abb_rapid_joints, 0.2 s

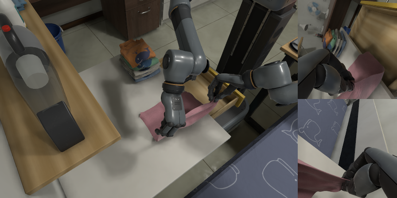R joints 62 -2 -63 53 38 -43 -10, 655 203 883, 39 -11 -91, 30 95 1, 0, tips 14 39 124, 24 48 124, 6 50 125, -13 48 121. L joints -1 82 -38 118 -76 21 83, 403 196 851, 49 -1 -87, 0 100 -1, 0, tips 14 -41 124, 24 -51 125, 6 -51 126, -13 -47 121. Torso joints 687. Base. Camera 879 423 1496, -34 -47 -82, -81 58 0
T_ROB_R: MoveAbsJ [62.4,-1.7,-63.0,52.8,37.7,-43.2,-10.2], vmax, fine, tool0;
T_ROB_R: g_MoveTo 0.0;
T_ROB_R: Set_thumb [14.2,38.8,123.8];
T_ROB_R: Set_index [23.6,48.4,124.1];
T_ROB_R: Set_middle [5.6,50.2,124.8];
T_ROB_R: Set_ring [-12.6,47.7,121.1];
T_ROB_L: MoveAbsJ [-1.1,82.1,-38.3,117.7,-76.1,21.3,83.5], vmax, fine, tool0;
T_ROB_L: g_MoveTo 0.0;
T_ROB_L: Set_thumb [14.1,-40.7,124.4];
T_ROB_L: Set_index [23.8,-51.4,125.2];
T_ROB_L: Set_middle [5.6,-50.5,125.7];
T_ROB_L: Set_ring [-12.6,-47.2,121.4];
Set_torso [687.5];
Set_base [0.0,0.0,0.0];

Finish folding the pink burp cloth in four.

T_ROB_R: MoveAbsJ [61.6,-0.5,-62.8,54.6,37.5,-43.6,-10.2], vmax, fine, tool0;
T_ROB_R: Set_thumb [19.3,62.6,114.3];
T_ROB_R: Set_index [22.9,35.7,118.3];
T_ROB_R: Set_middle [5.6,42.9,121.0];
T_ROB_R: Set_ring [-13.1,47.9,121.1];
T_ROB_L: MoveAbsJ [0.4,82.4,-39.8,118.4,-79.2,20.4,86.6], vmax, fine, tool0;
T_ROB_L: Set_thumb [19.2,-65.9,114.1];
T_ROB_L: Set_index [22.9,-36.2,119.1];
T_ROB_L: Set_middle [5.6,-42.7,121.8];
T_ROB_L: Set_ring [-12.1,-47.1,121.3];
Set_base [0.1,0.0,0.0];
